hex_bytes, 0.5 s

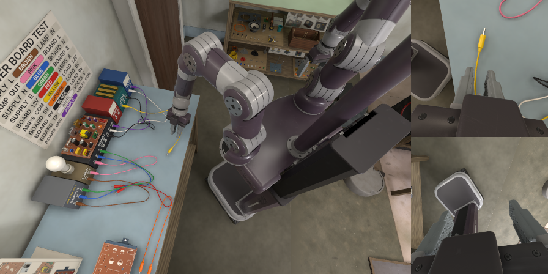R 514 646 672, 0 100 0, 97 0 24, 94. L -112 798 411, -20 91 -37, -88 1 48, 22. Base. Camera 872, 3 90 44, 100 -4 0

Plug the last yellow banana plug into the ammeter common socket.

800800800800800800000A0D7EE990843902775C1C800800800
